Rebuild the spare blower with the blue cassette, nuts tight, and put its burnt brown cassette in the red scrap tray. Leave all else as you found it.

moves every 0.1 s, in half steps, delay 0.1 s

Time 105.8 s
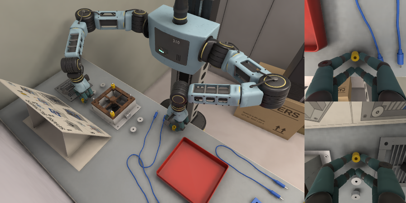C552 R404695412500600500422500563017t519485631i519518631m481508628r481492628e407633488 L517695369500600500422500563017t519516631i519483631m481492628r481507628e592627358

R506424502t500480500i500518500m500525503r500475503 L482396504t500519500i500482500m500475503r500525503
R510408504i500512500m500520502r500481502 L464378506m500481502r500519502
R520400506r500490501 L432380513i500495500e430436495
R532398510i500501500r500495500 L402396517m500495500r500505500e398428495
R550410513r500497500 L376430521r500503500e370434497
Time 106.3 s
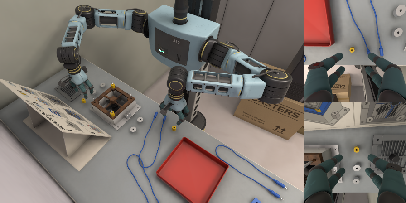C552 R405681412500600500422500563058t519463631i519537631m481534631r481466631e407628489 L512675369500600500422500563057t519537631i519464631m481466631r481534631e588620359

R570426519 L358458524e356448504
R586450523m500501500 L350482526
R598470527 L346492526
R606488529 L346498528
R608496529 L346500528
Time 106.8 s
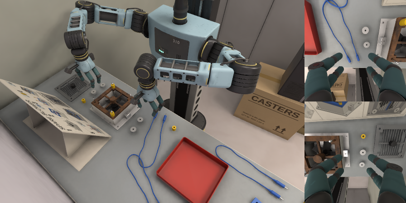C552 R419667416499600499422500563058t519463631i519537631m481536631r481463631e408623491 L485666373502600500422501563058t519537631i519463631m481464631r481537631e560610360

R606502529e504486496 L352504526
R598504527 L362506524
R582508521 L384510519
R564512517 L412514517
R542510510 L446512511
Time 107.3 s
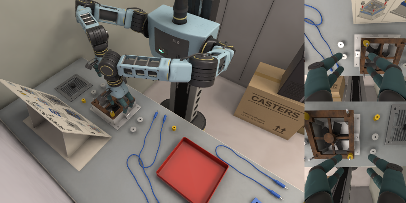C552 R439667421499600500422500563058t519463631i519537631m481537631r481463631e409620491 L456667378502600500422501563058t519537631i519463631m481464631r481537631e531612369

R524506506
hold
hold
hold
hold
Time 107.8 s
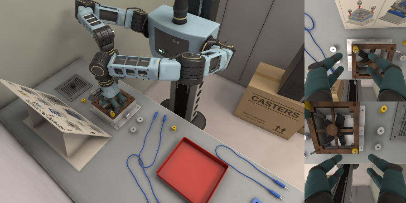C552 R444668422500600500422500563058t519463631i519537631m481537631r481463631e409620490 L449668379501600500422501563058t519537631i519463631m481464631r481537631e525614373

R502516500t500512500i500488500m500488500r500512500 L500516500t500488500i500512500m500512500r500488500
R504534500 L500534500
R504548500t500512500i500488500m500488500r500512500 L502550500t500488500i500512500m500512500r500488500
R504554500t500512500i500488500m500488500r500513500 L502554502t500489500i500512500m500512500r500488500
R504548500t500512500i500488500m500488500r500512500 L504548502t500489500i500512500m500511500r500488500
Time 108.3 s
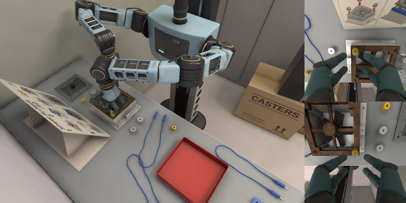C552 R444673422500600500422500563035t519475631i519526631m481526631r481474631e409622490 L448674379500600500422501563035t519525631i519474631m481475631r481526631e525616372

R502538500t500511500i500488500m500488500r500512500 L504538502t500489500i500512500m500511500r500488500
R502526500t500503499i500494498m500494498r500506498 L504526500t500497500i500505499m500505499r500495499
R502516502t500503500i500496500m500496500r500504500 L502516500t500497500i500504500m500503500r500496500
Rt500504499i500494498m500494498r500506498 Lt500497499i500506498m500504498r500495498
Rt500510496i500487495m500488495r500512495 Lt500491497i500513495m500511496r500488496
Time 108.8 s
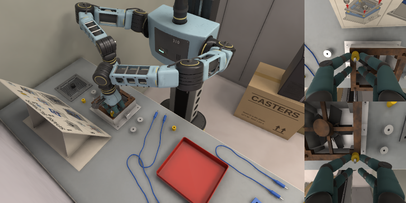C552 R444680422500600500422500563015t519485631i519516631m481514631r481486631e408625489 L448680379500600500422500563015t519516631i519484631m481485630r481514631e524619371

Rt500513495i500481492m500483492r500517492 Lt500490496i500517493m500515494r500485494
Lt500494498i500510496m500506498r500494498
R502500500i500481492r500511495 Lt500496498i500507497m500499500r500501500
hold
Lt499495498i500510496m500501499r500499499
Lt499496499i500508497m500501500r500500499
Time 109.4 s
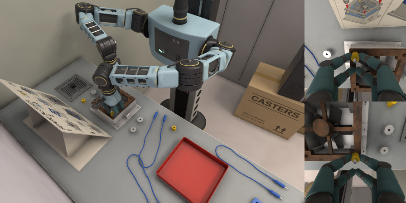C552 R444680422500600500422500563012t519487630i519515631m481506628r481494628e408625489 L448681379500600500422500563013t519514630i519485630m481492628r481507628e524619371

R502496500 L504496502
R502490502 L504490502t500495499i500509497r500499500
R502478502 L504478502t500494498i500511496m500503499r500497499
R504466502 L504464502t500492497i500513495m500505498r500495498
R504452502e506478498 L504450502t500494498i500511496m500503499r500497499
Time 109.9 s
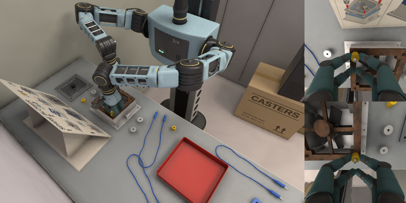C552 R444679422500600500422500563012t519487630i519515631m481506628r481495628e408625490 L448679379500600500422500563013t518514631i519485630m481492628r481507628e525619371

R504442502e508474498 L504440502t500495498i500509497m500501500r500499500
R498442502 L508440494t500494498i500511496m500502499r500498499e504474510
R488452504 L514450480t500493497i500513495m500504498r500496498
R470466508 L525466454t500496499i500507498m500499500r500501500
R450478511 L537480428
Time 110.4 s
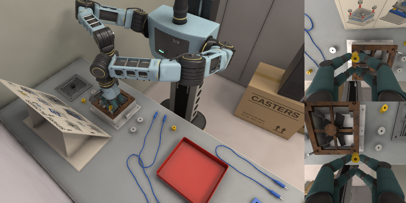C552 R443669422500600500422500563012t519487630i519515631m481506628r481495628e409620490 L449669378500600500422500563012t519514630i519486630m481493628r481506628e526614372

R432484515 L549496405
R422490519 L557514393t500495498i500509497m500501500r500499500
R414494523 L555542399
R410496525 L545576417
R408498525 L533604442t500493498i499511496m500503499r500497499
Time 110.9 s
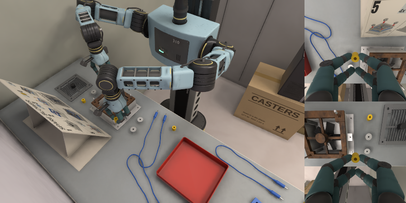C552 R430666425501600500422501563012t519487630i519515631m481506628r481495628e408623498 L458669360500600500422500563012t519514630i519486631m481492628r481507628e534616365

R408498523 L522618462t500494498i499510497m500502499r500498499
R412500523 L514614480t500493498i499511496m500504499r500496499
R418500521 L508598490t500492497i499513495m500505498r500495498
R428500519 L506572498t500490496i499515494m500507497r500493497e496528496
R442498517e502500510 L504546500t500489496i499517493m500509496r500491496e496516498
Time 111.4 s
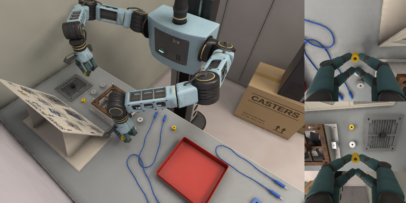C552 R411666430501600500422501563012t519487630i519515631m481506628r481495628e408626505 L462691352501600500422500563012t519514630i519486631m481493628r481506628e537625361

R462498510 L504524502t500488495i499519492m500510495r500490495
R480498506 Lt500492497i499513495m500504498r500496498
Lt500496499i499508497m500499500r500501500
L502500500i499508497
Li499509497
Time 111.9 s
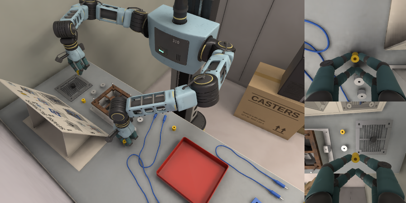C552 R403666432501600500422501563012t519487630i519515631m481506628r481495628e408627507 L462697352500600500422500563011t519513630i519486631m481493628r481506628e537627360

Li499508497m500501500r500499500
Lt500496499i499506498r500499500
L502498500t500499499i500502499m500501500
L502494500t500501500i500499500m500499500r500501500
L502486500t500503500i500497500m500496500r500503500
L504474502t500505500i500495500m500494500r500506500
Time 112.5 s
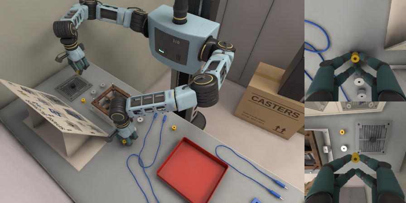C552 R403666432500600500422500563012t519487630i519515631m481506628r481495628e408627507 L462697352500600500422500563014t519515631i519485631m481492629r481507628e537627360

L504454502t500517500i500484500m500482502r500519502
L502430504t500513500i500487500m500482502r500519502
L498402512m500485502r500516502
L492384524m500491501r500509501
L483382546r500505501
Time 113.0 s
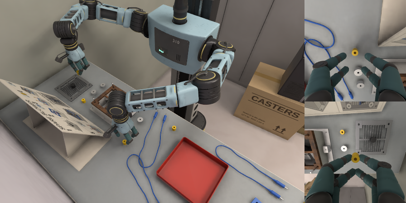C552 R403666432500600500422500563012t519487630i519515631m481506628r481495628e408627507 L462687352500600500422500563042t519529631i519471631m481475631r481525630e538623361

L473394570
L463422594
L455452615e450472545
L451478625e445480549
L451490629
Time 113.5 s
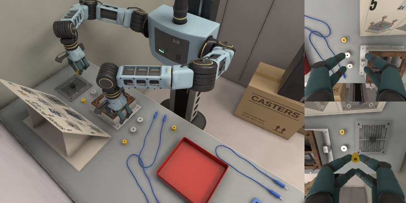C552 R403666432500600500422500563012t519487630i519515631m481506628r481495628e408627507 L456667366500600499422501563044t519530631i519470631m481471631r481529631e532614367

L451498625
L455502619
L463508598
L473512576
L485510546
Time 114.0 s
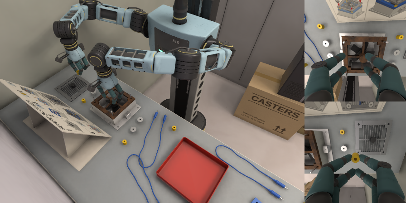C552 R402666432500600500422500563012t519487630i519515631m481506628r481495628e408627506 L445667391501600499422501563044t519530631i519470631m481471631r481530631e521613378

hold
L500502508
hold
hold
hold
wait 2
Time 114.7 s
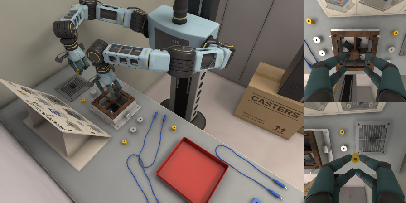C552 R403666432500600500422500563012t519487630i519515631m481506628r481495628e408627506 L443668397500600500422500563044t519530631i519470631m481471631r481530631e518613380

L504500500
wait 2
L506516502t500495500i500505500m500505500r500495500
L506534502
L506548500i500505500m500505500r500495500
L504552500t500495500i500505500m500505500r500495500
L504548500t500496500i500505500m500505500r500495500
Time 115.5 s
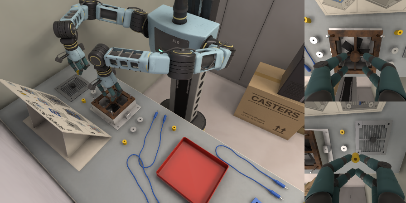C552 R403666432500600500422500563012t519487630i519515631m481506628r481495628e408627506 L443674397500600500422500563035t519525631i519474631m481475631r481525631e518615379

L504540502t500496500i500505500m500505500r500495500
L504526500t500496500i500505500m500505500r500495500
L504516500t500496500i500505500m500505500r500495500
Lt500496500i500505500m500505500r500495500
Lt500496500i500505500m500505500r500495500
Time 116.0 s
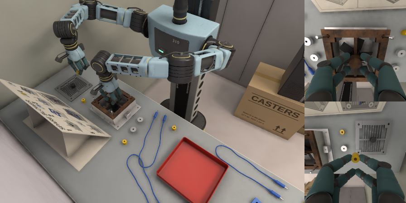C552 R403666432500600500422500563012t519487630i519515631m481506628r481495628e408627506 L443681397500600500422500563021t519519631i519481631m481482631r481518631e518618378

Lt500496500i500505500m500505500r500495500
Lt500496500i500505500m500505500r500495500
Lt500496500i500505500m500505500r500495500
Lt500496500i500505500m500505500r500495500
Lt500501500i500505500m500505500r500495500
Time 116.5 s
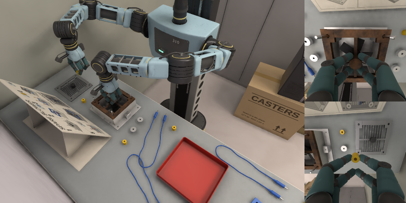C552 R402666432500600500422500563012t519487630i519515631m481506628r481495628e408627506 L443681397500600500422500563010t519514631i519488631m481489631r481512631e518618378

Lt500501500i500500499m500505500r500494500
Lm500506500r500494500
Lt500496499i500506498m500504498r500495498
Lt500494498i500509497m500506497r500493496
Lt500495499i500508498m500504497r500495496
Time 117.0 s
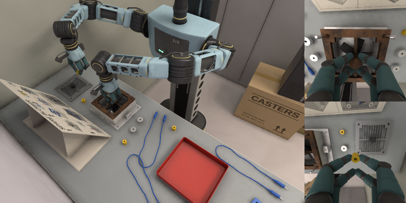C552 R403666432500600500422500563012t519487630i519515631m481506628r481495628e408627506 L444681397500600500422500563008t519513631i519489631m481492632r481509632e518618378

L502494500r500494497
L502486502m500504498
L502474502
L504458502
L504442500
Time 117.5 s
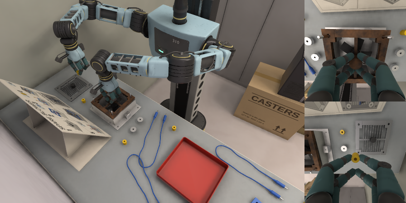C552 R402666432500600500422500563012t519487630i519515631m481506628r481495628e408627506 L443679397500600500422500563006t519512631i519490631m481493631r481509631e518618378

L504428500
L512432494t500496498i500508497m500506497r500493497
L528448486i500509497r500492497
L550468469t500495498m500507497e544476470
L573482453e565478451
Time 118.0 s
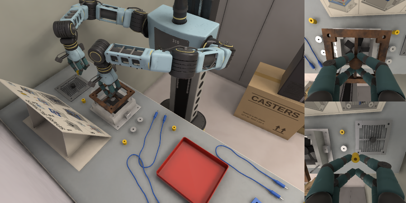C552 R402666432500600500422500563012t519487630i519515631m481506628r481495628e408627506 L445667396500600500422500563005t519511631i519490631m481493630r481508631e520613379

L595488441e587480439
L613494431e605488433
L623496425e617494435
L627498421e621500443
L629498419e627506451
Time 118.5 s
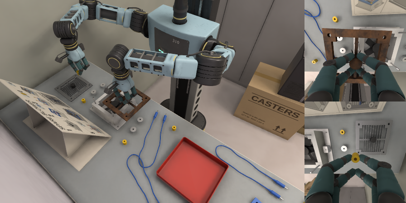C552 R403666432500600500422500563012t519487630i519515631m481506628r481495628e408627506 L465665383499600500422500563004t519511630i519491631m481493630r481508631e538609367

L629500419e630512461
L631500419
L631500419
L631500419
L629500419
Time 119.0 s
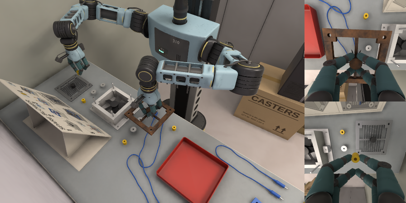C552 R403666432500600500422500563012t519487630i519515631m481506628r481495628e408627507 L491665366499600500422499563004t519511630i519491631m481493630r481508631e565611359

L629500421e620536507
L629500419e614538515
L623500423
L613500429
L597500441
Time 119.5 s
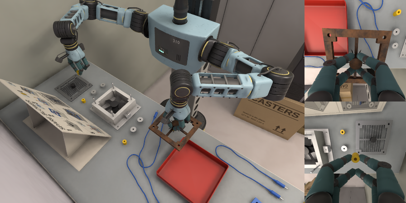C552 R403666432500600500422500563012t519487630i519515631m481506628r481495628e408627506 L516665350499600500422499563004t519511630i519491631m481493630r481508631e590619360

L579502453
L556500467
L532500482
hold
hold
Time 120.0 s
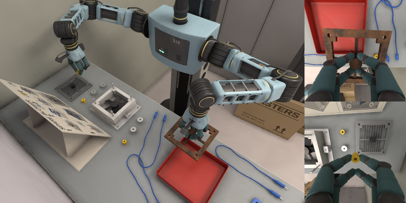C552 R403666432500600500422500563012t519487630i519515631m481506628r481495628e408627506 L529665342500600500422500563004t519511630i519491631m481493630r481508631e601626363

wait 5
L500498502
hold
hold
B503503500
B513511500
B525521500
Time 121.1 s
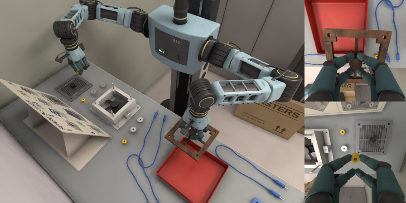C552 R403666431500600500422500563012t519487630i519515631m481506628r481495628e408627506 L529665341500600500422500563004t519511630i519491631m481493630r481508631e601626363

B534529499
B537531499
B534528500
B524520500
B511509500
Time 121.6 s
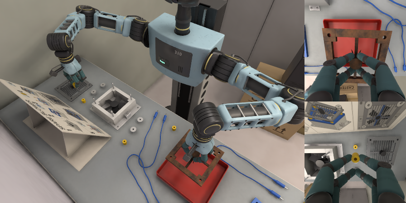C552 R403666408500600501422500563012t519487630i519515631m481506628r481495628e409627485 L529666318500600501422500563004t519511630i519491631m481493630r481508631e601626341

hold
hold
hold
hold
hold
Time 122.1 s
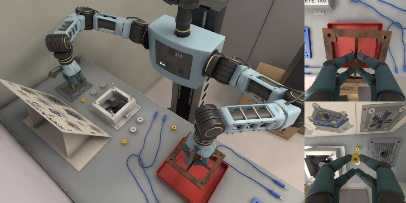C552 R403665407500600500422500563012t519487630i519515631m481506628r481495628e409627481 L530665317500600499422500563004t519511630i519491631m481493630r481508631e601626338

hold
L502496506
hold
hold
hold
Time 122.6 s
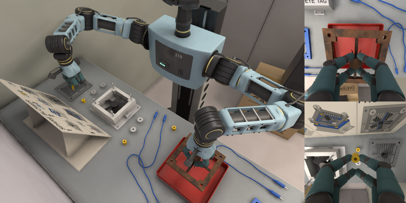C552 R403666407500600500422500563012t519487630i519515631m481506628r481495628e409627481 L530665316500600500422500563004t519511630i519491631m481493630r481508631e601626338

L500518498500498500500
L500538498
L500566498500496500500
L502588498500496500500
L502600500
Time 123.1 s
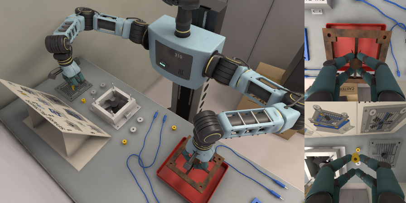C552 R403666406500600500422500563012t519487630i519515631m481506628r481495628e409627481 L529671316501600500422500562004t519511630i519491631m481493630r481508631e602627337

L502602502500496502500
L502590502
L502574504
L502552504
L502530502
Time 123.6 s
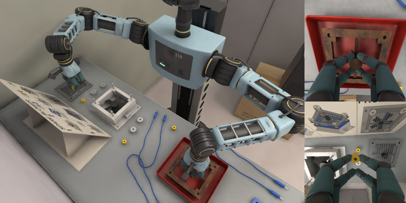C552 R403666406500600500422500563012t519487630i519515631m481506628r481495628e409627481 L529690315500600500420500560004t519511630i519491631m481493630r481508631e603632337

hold
L502504502
hold
L500500502
hold
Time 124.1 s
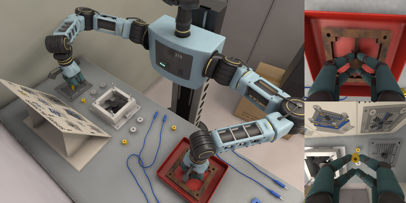C552 R403666406500600500422500563012t519487630i519515631m481506628r481495628e409627481 L529694315500600500420500560004t519511630i519491631m481493630r481508631e603633337

hold
Lt499498499i500505497m500504498r500495497
Lt499507500i500495499m500493500r500505499
Lt499516501i500483500m500481501r500517500
Lt500518501i500480500m500478501r500521500
Lt500515500i500482500m500481500r500521500
L502500502t500507500i500490500r500511500
Lt500502500i500496500m500496500r500504500
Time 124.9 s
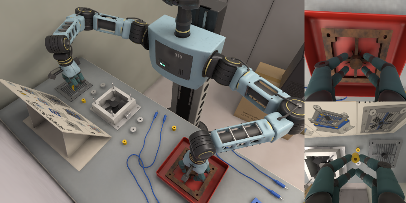C552 R403666406500600500422500563012t519487630i519515631m481506628r481495628e409627481 L529694315500600500420500560038t519528631i519474631m481474631r481526631e603633337

hold
L500494502
L500482502
L506466496500502500500
L516448486500504500500
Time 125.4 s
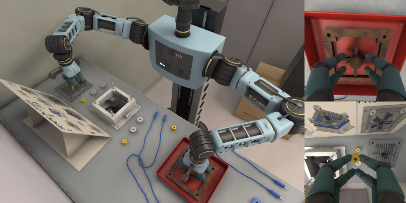C552 R403666406500600500422500563012t519487630i519515631m481506628r481495628e409627481 L529693315500600500420500560044t519530631i519470631m481470631r481530631e603633337

L540442466500506500500
L567452437500510500500
L593468415500512498500
L607484401500512498500
L613492395498512498500
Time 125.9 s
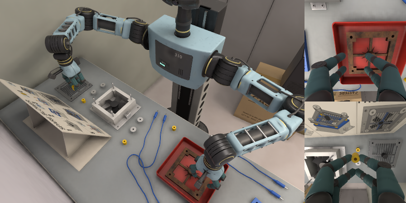C552 R403666406500600500422500563012t519487630i519515631m481506628r481495628e409627481 L540684305499600501424499565044t519530631i519470631m481470631r481530631e607634340

L615496393498512498500
L615498393498514498500
L615500395498514498500e496494500
L613502397498514498500e488488492
L609502401498512498500
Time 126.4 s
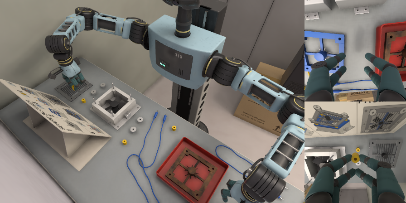C552 R403666406500600500422500563012t519487630i519515631m481506628r481495628e409627481 L563683283499600501430499571044t519530631i519470631m481470631r481530631e611636343

L597504411496512498500
L579506427496512498500
L555508449496512498500
L532504474
hold
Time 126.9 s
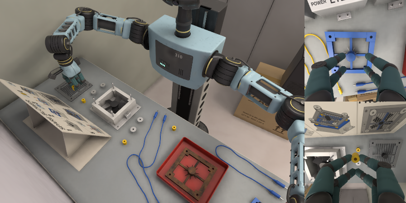C552 R403666406500600500422500563012t519487630i519515631m481506628r481495628e409627481 L580685267499600501436499577044t519530631i519470631m481470631r481530631e606634339

hold
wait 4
L498498502
hold
hold
L502514500t500495500i500505500m500505500r500495500
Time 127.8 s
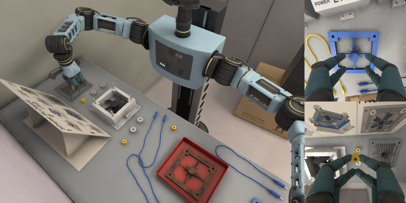C552 R403666406500600500422500563012t519487630i519515631m481506628r481495628e409627481 L581685266500600500437500578044t519530631i519470631m481470631r481530631e606634339

L506530500500498500500
L508544500t500495500i500505500m500505500r500495500
L506548502t500495500i500505500m500506500r500495500
L504540502t500495500i500505500m500506500r500495500
L502528502t500495500i500505500m500506500r500495500
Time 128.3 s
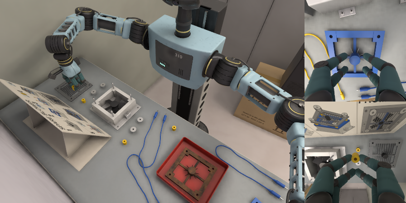C552 R403666406500600500422500563012t519487630i519515631m481506628r481495628e409627481 L581691266500600500436500577033t519524631i519475631m481476631r481525631e605635339

L500514502t500495500i500505500m500506500r500495500
L500506502t500495500i500505500m500506500r500495500
Lt500495500i500505500m500506500r500495500
L500498502500498500500t500495500i500505500m500506500r500495500
Lt500495500i500505500m500506500r500495500
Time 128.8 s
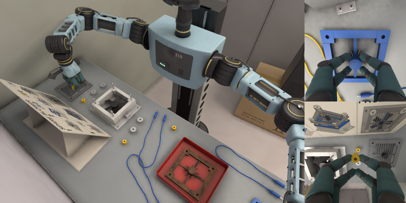C552 R403666406500600500422500563012t519487630i519515631m481506628r481495628e409627481 L582695266500600500436500577018t519517631i519482631m481484631r481518631e605636339

Lt500495500i500505500m500506500r500495500
Lt500495500i500505500m500501500r500495500
Lt500494500i500505500r500495500
Lt500494500i500505500r500499500
Lt500494499i500505500
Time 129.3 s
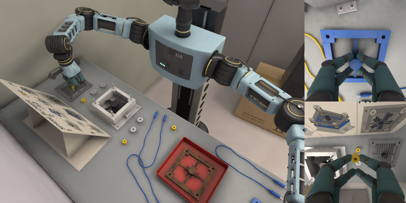C552 R403666406500600500422500563012t519487630i519515631m481506628r481495628e409627481 L582695266500600500436500577005t519510632i519489631m481487632r481513632e605636339

Li500506500m500501499r500501499
Lt500497499i500502499m500504499r500497499
Lt500494498i500507497m500509497r500491497
Lt500493497i500507496m500510496r500490497
L500494504
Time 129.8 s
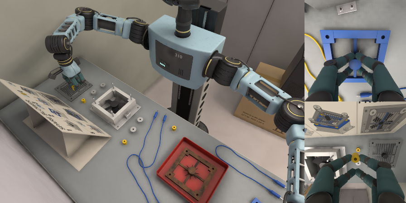C552 R403666406500600500422500563012t519487630i519515631m481506628r481495628e409627481 L581695266500600500436500577000t519506632i519492631m481488632r481511631e605636339

L500486504t500496498i500505498m500507498r500494498
L500468504m500507498
L500446502
L496420506
L488396510500498500500
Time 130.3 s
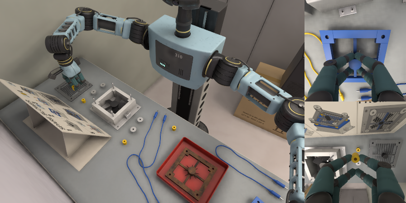C552 R403666406500600500422500563012t519487630i519515631m481506628r481495628e409627481 L582689266500600500436500577000t519506631i519491631m481489632r481511631e606635339

L470382524500496500500t499495498i500507497m500508497r500493497
L446380545r500492497
L421398565500496498500i500508497m500509497e502474506
L397428583500496498500m500509496
L383458595502494500500r500492497
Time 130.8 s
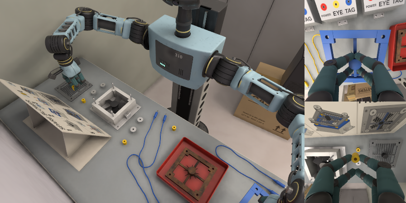C552 R403666406500600500422500563012t519487630i519515631m481506628r481495628e409627481 L572668273500600499434501575000t519505631i519492631m481489632r481511631e606631340

L375480601502494500500
L373492603
L371496605502496500500
L369498605502496502500e468476484
L371498605502494502500
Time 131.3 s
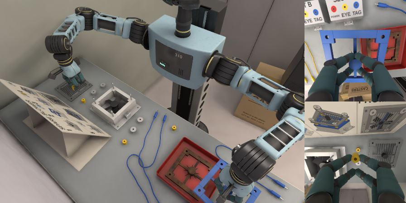C552 R403666406500600500422500563012t519487630i519515631m481506628r481495628e409626481 L547664292501600499432502573000t519506631i519492631m481489631r481511631e605629339

L371500605
L371500605502494502500
L371500605
L371500605502496502500e414460477
L371500605504496502500e404456481
